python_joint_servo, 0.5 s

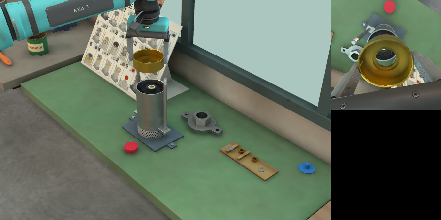R joints 13 19 63 0 97 -56, 823 -171 1074, 0 1 -100, -69 72 1, 91. Camera 85 -1229 1779, 50 66 -57, 80 -60 0
arm.servo_j([0.223, 0.337, 1.104, 0.006, 1.700, -0.986])
arm.gripper.move(0.091)

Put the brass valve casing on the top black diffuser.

arm.servo_j([0.228, 0.331, 1.219, 0.005, 1.588, -0.992])
arm.gripper.move(0.082)
